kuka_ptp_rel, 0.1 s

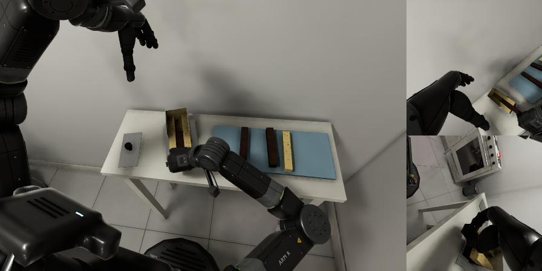R joints 72 38 -57 122 86 -69 -51, 414 -18 57, 45 22 -86, -44 90 -1, 20, tips 15 30 124, 23 65 125, 6 64 125, -10 43 56, -22 42 51. L joints 144 12 -78 65 92 -106 54, 473 35 441, 0 0 -100, -100 0 0, 96, tips 15 12 123, 21 -106 124, 4 -106 125, -13 -107 122, -28 -104 102. Torso joints 205. Base. Camera 115 -240 742, 52 22 -83, 28 -96 -8

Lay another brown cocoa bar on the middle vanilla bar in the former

R: PTP_REL {A1 0.35, A2 -1.28, A3 -0.30, A4 -2.23, A5 -0.05, A6 -0.04, A7 -1.09}
R: GRIP(5.1)
